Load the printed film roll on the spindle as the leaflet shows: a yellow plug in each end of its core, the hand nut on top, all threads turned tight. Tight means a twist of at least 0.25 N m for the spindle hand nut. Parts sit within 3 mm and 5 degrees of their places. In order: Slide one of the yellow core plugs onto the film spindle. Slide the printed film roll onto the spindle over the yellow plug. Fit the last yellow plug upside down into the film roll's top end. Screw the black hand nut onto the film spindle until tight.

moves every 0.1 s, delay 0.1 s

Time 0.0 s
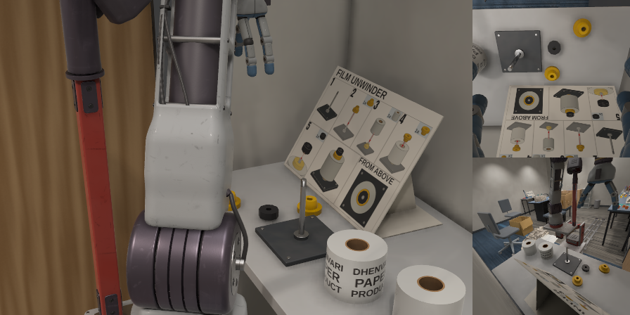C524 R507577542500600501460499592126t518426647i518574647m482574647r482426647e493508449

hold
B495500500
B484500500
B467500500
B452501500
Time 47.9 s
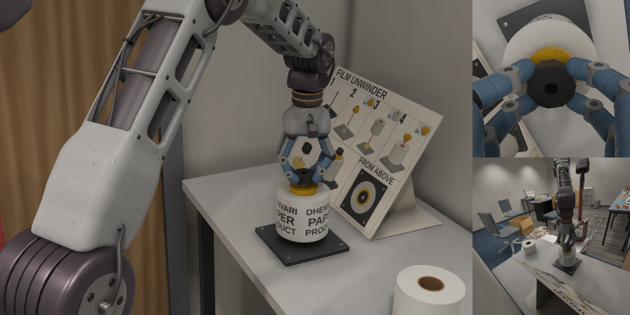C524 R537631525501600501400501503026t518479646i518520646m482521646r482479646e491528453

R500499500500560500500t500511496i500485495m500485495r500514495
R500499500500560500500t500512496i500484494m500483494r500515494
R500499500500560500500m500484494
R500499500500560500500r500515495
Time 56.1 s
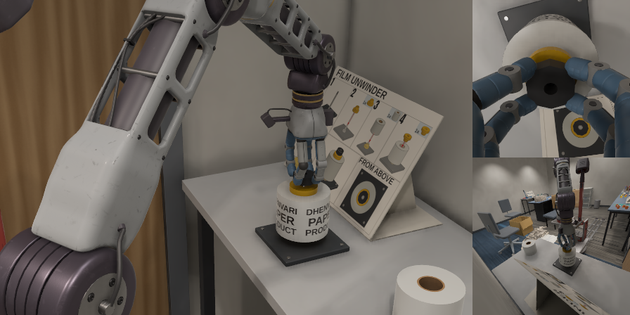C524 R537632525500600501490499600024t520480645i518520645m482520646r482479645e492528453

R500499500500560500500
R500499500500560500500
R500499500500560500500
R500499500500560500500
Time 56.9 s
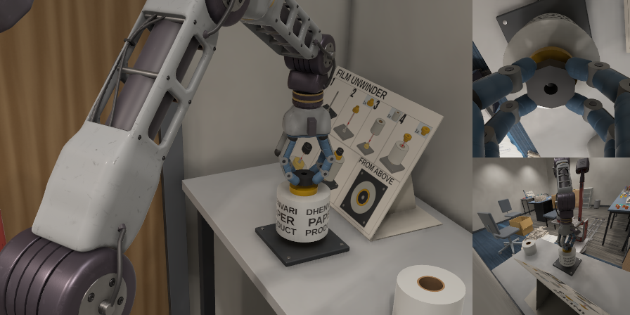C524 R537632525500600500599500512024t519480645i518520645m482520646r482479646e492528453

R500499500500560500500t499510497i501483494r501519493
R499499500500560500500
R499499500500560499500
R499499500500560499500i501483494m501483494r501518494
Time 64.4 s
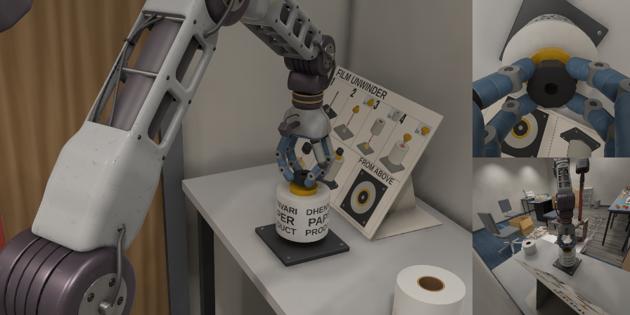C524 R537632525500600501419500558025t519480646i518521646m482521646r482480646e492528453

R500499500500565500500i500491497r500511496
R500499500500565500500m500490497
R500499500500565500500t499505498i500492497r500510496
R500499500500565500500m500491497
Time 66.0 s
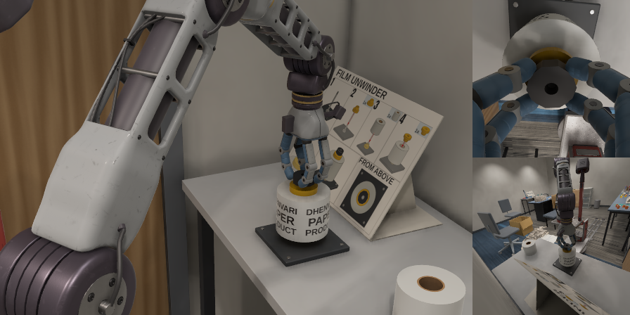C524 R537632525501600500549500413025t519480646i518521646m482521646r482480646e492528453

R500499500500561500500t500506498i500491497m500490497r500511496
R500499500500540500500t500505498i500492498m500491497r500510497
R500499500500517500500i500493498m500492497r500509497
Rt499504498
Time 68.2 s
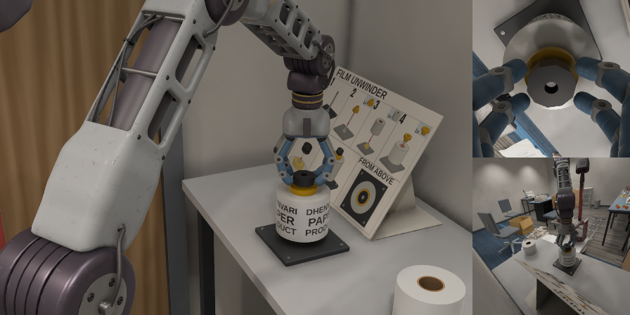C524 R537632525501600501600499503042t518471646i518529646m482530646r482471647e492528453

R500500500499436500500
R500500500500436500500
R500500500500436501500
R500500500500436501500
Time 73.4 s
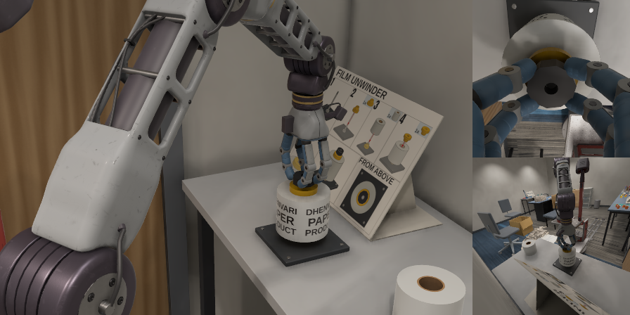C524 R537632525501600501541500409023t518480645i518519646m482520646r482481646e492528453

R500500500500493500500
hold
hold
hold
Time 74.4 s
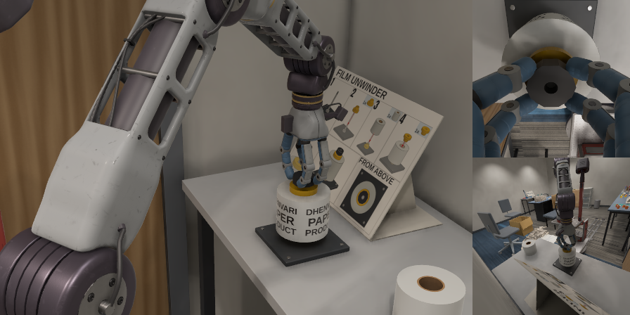C524 R537632525500600500542500409026t520479645i518522646m482520646r482479646e492528453

R500485500t500499500i500500499m500500499r500500499
R500473500t500497500i500503500m500503500r500497500
R501464500t500492500i500508500m500509500r500491500
R501455500t499488501i500511501m500512501r500488501
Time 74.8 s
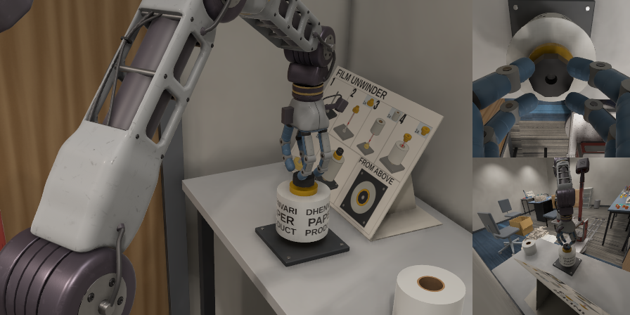C524 R537626525501600501543500410029t519478646i518522646m482522646r482478646e491527452

R500454501t499487501i500513501m500513501r500487501
R500461501t499487501i500513501m500513501r500487501
R500471500t500488500i500513500m500513500r500488500
R500485500t500488500i500512500m500512500r500488500
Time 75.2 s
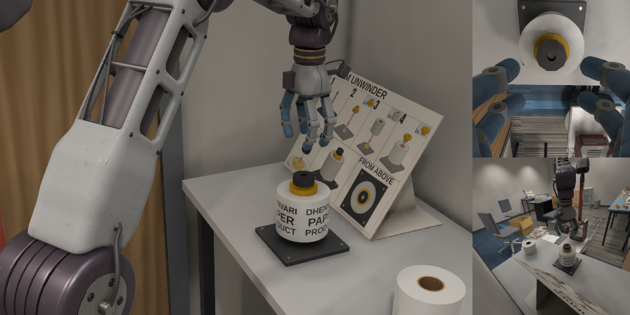C524 R537609525501600501543501410057t519463647i518536647m482536647r482464647e488523448

Rt500493500
hold
R500500500t500499500
hold
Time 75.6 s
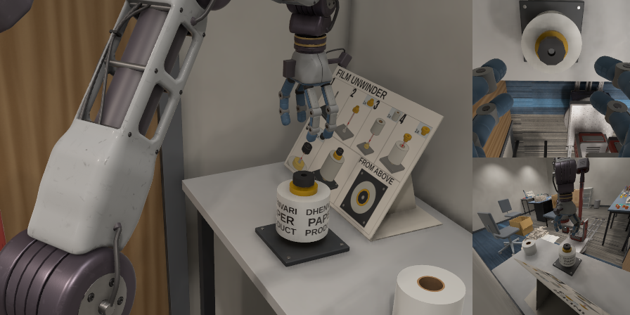C524 R537605525501600501543500410078t519453647i518547647m482546647r482453647e488522447

hold
hold
hold
hold
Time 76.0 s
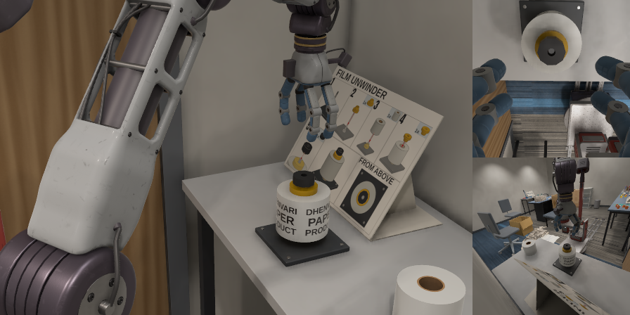C524 R537605525501600501543500410080t519452647i518547647m482547647r482452647e488522447

hold
hold
hold
hold
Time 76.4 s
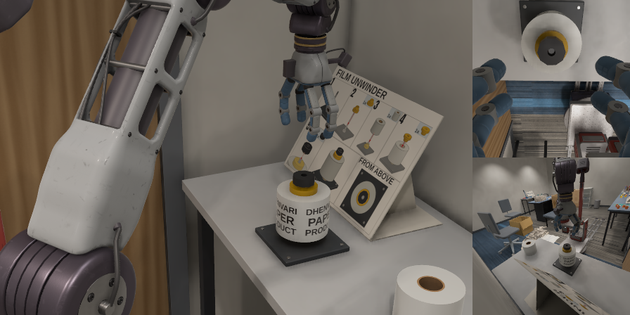C524 R537605525501600501543500410080t519452647i518547647m482547647r482452647e488522447

done
